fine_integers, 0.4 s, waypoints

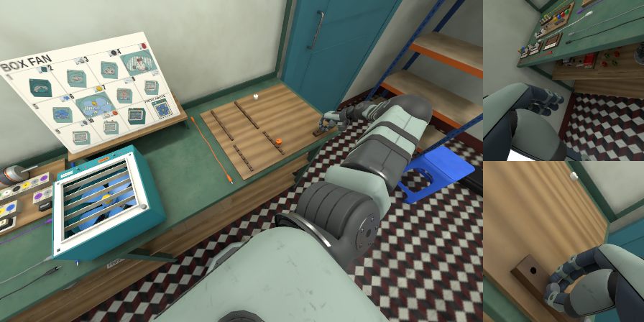R 329 -712 41, 1 0 -100, 100 -10 1, 9, tips 13 29 105, 20 51 105, 6 50 105, -8 34 53. L 141 588 169, 0 0 -100, -63 -78 0, 81, tips 13 10 103, 18 -89 104, 3 -89 105, -11 -90 102. Base. Head -37 57. Camera 108 -43 639, 43 -32 -84, -60 -80 0
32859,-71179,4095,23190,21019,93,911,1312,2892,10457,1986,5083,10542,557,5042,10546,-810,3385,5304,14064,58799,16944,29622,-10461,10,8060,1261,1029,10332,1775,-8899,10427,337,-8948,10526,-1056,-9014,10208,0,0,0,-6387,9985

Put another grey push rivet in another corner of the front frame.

33157,-70777,6595,23191,21055,53,0,1321,3403,10354,2001,4802,10501,545,4727,10446,-810,3436,5017,14092,58858,16907,29613,-10458,16,8060,1259,1028,10332,1776,-8899,10427,337,-8948,10526,-1057,-9014,10209,7,-1,1,-6387,9985
